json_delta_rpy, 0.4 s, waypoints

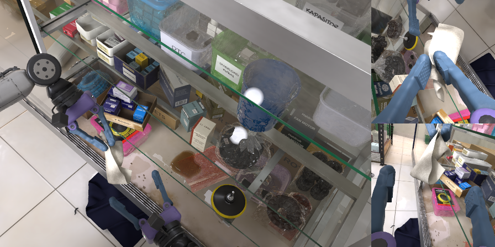R 406 143 165, 22 97 -2, 98 -22 0, 100. L 430 256 219, 6 -76 -64, -85 30 -44, 4. Camera 195 -102 906, 48 31 -82, 63 -77 8

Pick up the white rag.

{"right": {"position": {"x": -0.4, "y": 54.0, "z": -2.8}, "rotation": {"roll": 1.1, "pitch": 0.0, "yaw": -1.4}}, "left": {"position": {"x": 0.0, "y": 0.0, "z": 0.1}, "grip": 0.05}}
